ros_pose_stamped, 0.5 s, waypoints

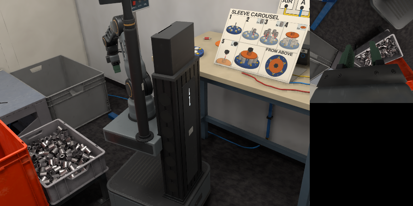R 377 -220 788, -5 -3 -100, -72 69 2, 41. Base. Camera -794 1132 1543, 49 -72 -50, -85 -51 -9
pose: {position: {x: 0.3768, y: -0.2197, z: 0.7880}, orientation: {x: 0.393, y: -0.919, z: 0.005, w: 0.032}}
gripper: {position: 0.0406}
base: {forward: 0.0000, left: 0.0000, turn_left: 0.000}

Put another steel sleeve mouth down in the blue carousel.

pose: {position: {x: 0.4412, y: -0.1078, z: 0.7116}, orientation: {x: 0.634, y: -0.772, z: -0.021, w: 0.048}}
